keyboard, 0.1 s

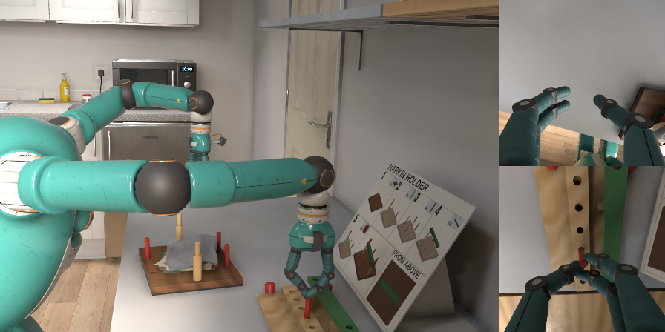R 132 478 1025, 1 100 0, 98 -1 18, 0, tips 0 -8 144, 12 11 147, -12 -3 142. L -137 415 1629, -1 100 0, 44 0 -90, 34, tips 0 26 146, 12 -25 147, -12 -25 146. Base. Camera 559, 1 22 98, 100 -3 0

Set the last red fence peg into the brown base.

R> r4
